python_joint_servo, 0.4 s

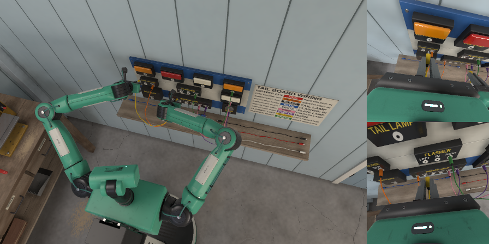R joints 119 22 -108 106 -112 72 -90, 657 -36 324, 71 -1 -71, -1 -100 0, 11. L joints 127 41 -104 106 -102 74 -113, 662 179 431, 70 0 -71, -1 -100 -1, 11. Torso joints 567. Base. Camera -94 -419 1713, 41 19 -89, 28 -96 -8
right.servo_j([2.079, 0.386, -1.889, 1.843, -1.952, 1.258, -1.578])
right.gripper.move(0.011)
left.servo_j([2.209, 0.715, -1.811, 1.850, -1.776, 1.286, -1.976])
left.gripper.move(0.011)
torso.move(0.567)
base.move(0.000, 0.000, 0.000)

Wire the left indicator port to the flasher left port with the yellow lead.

right.servo_j([2.044, 0.364, -1.894, 1.712, -1.952, 1.204, -1.669])
right.gripper.move(0.000)
left.servo_j([2.166, 0.663, -1.816, 1.718, -1.788, 1.241, -2.043])
left.gripper.move(0.001)
